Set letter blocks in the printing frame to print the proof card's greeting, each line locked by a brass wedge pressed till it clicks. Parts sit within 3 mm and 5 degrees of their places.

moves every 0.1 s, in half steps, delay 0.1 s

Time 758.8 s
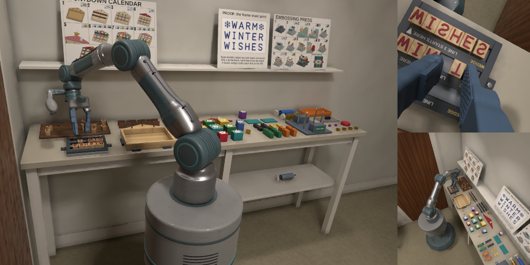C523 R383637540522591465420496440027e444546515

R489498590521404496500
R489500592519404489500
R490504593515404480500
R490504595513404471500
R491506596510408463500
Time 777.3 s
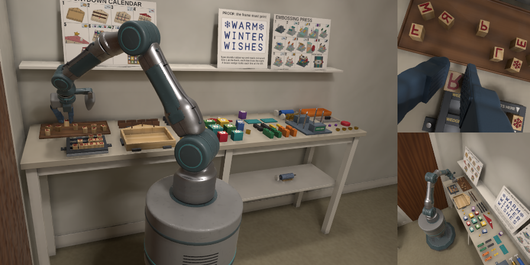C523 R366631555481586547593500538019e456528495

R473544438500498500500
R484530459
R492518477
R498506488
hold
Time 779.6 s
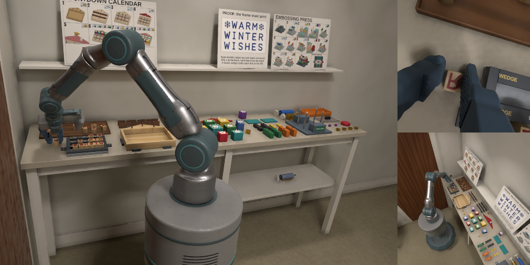C523 R360648542483586548593497537023e444536491

R502494501
R502488501
R504476500
R503458499
R519446517497512503508
R546444551490534504500
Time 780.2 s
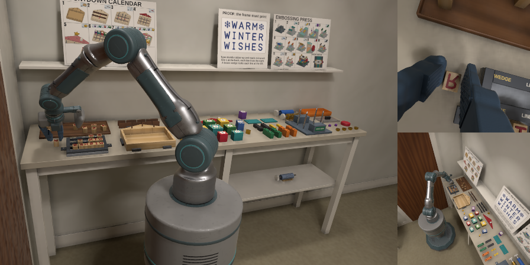C523 R360644543483586548593497537023e447534491

R571452580483552504500
R579464590482560503500
R581474590486562502500
R582486592488564501500
R583502593492566501500
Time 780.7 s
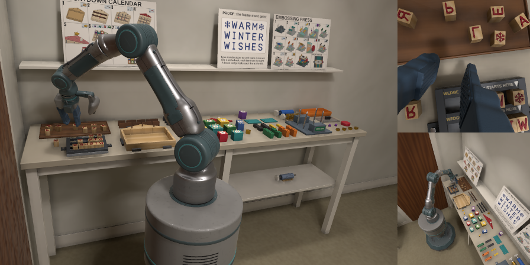C523 R376634562499591541600503495031e454531500

R580516593495566497500
R573526584499560496500
R560528570500550496500
R545522550502538496500
R529516531503524498500
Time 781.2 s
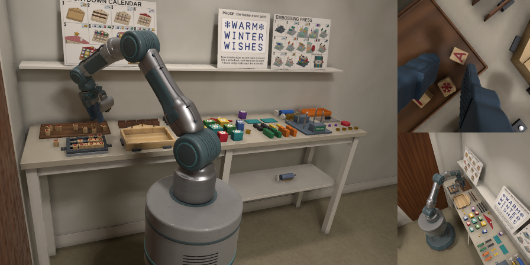C523 R395638584520593530583501444031e453538514

R514508514502512499500
R507502505
hold
hold
hold
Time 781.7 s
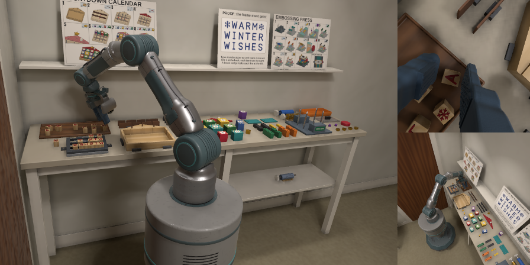C523 R399641589524593528576500435031e452541518

R502506496
R502516496502498499500
R502522496
R502524499
R502518499
R502512499
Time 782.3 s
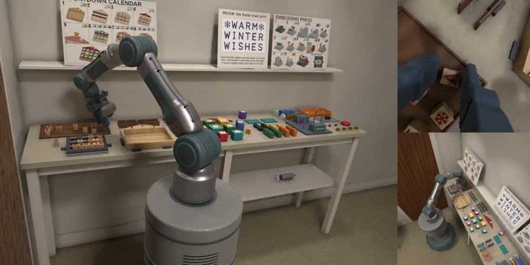C523 R399646588525592529576500435031e450542518

R502504499
hold
R503498500
R502498499498500501488
hold
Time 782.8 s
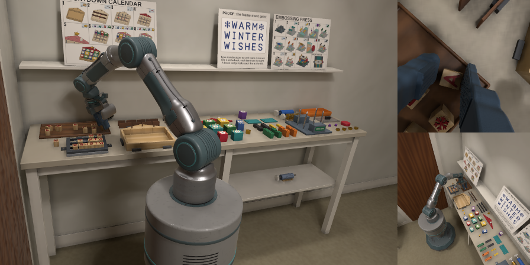C523 R399648589525592529576500435031e450543519

R503498497501500502500
hold
R503492497
R502484499
R502470499
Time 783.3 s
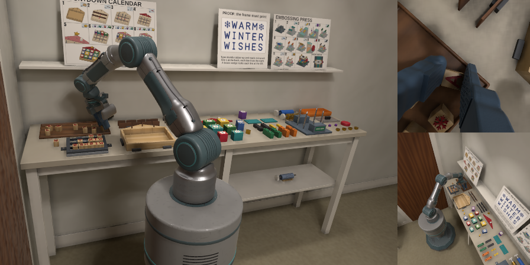C523 R399647588524593529576501435023e450543519

R502454499
R496450477500508500500
R485462437498520501500
R474478405499530501500
R472484395499532499500
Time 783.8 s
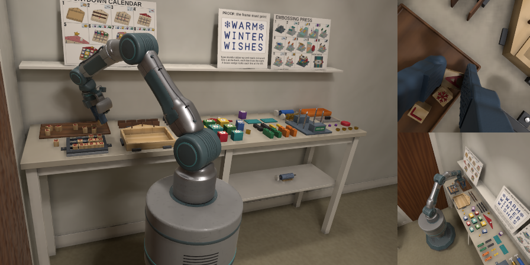C523 R396638580526593527570501429023e452539515

R473490395499534499500
R473496393498534499500
R474500401498532499500
R479502416498526499500
R486504438498520499500
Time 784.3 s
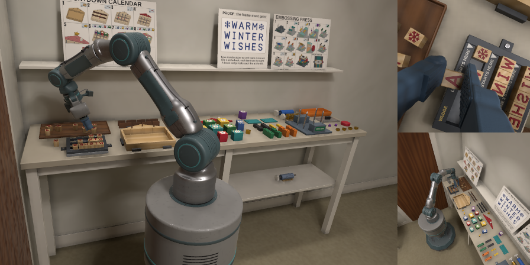C523 R389637554533593518547501412023e446539505

R492504458500514500500
R497502477
R499498491
hold
hold
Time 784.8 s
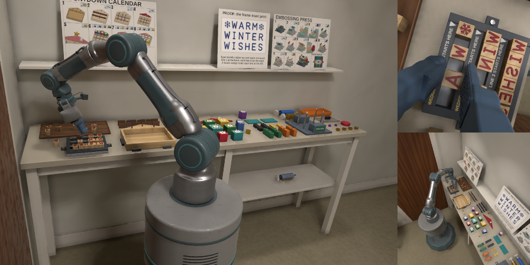C523 R387638547534593516539501408023e444539502

hold
R503510499497502501500
R502520501
R502524501498502499500
R503518499
R503514499
